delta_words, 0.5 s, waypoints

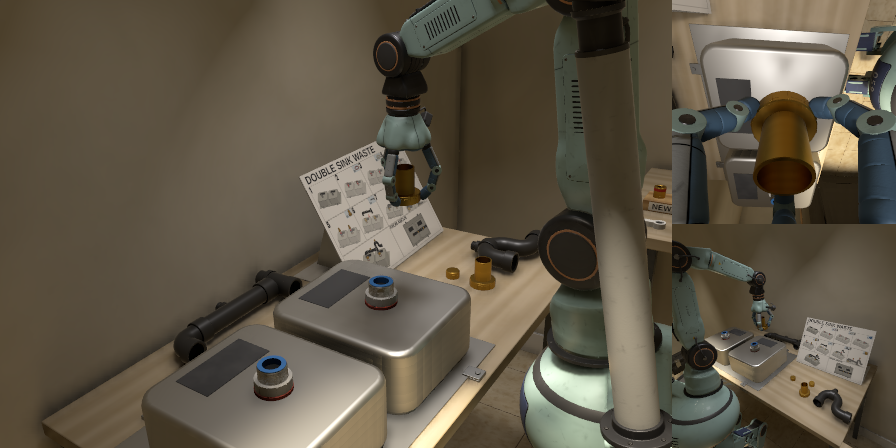R 105 415 1118, 1 100 1, 46 1 -89, 50, tips 0 -32 146, 28 17 146, -29 17 146. Base. Camera 725, -2 39 92, 100 5 0

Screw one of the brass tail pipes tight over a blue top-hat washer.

R left 52 down 95 near 72 tipnear 1 ccw 17 tipleft 1 close 15t500530486i463478477m537478477 B500500500
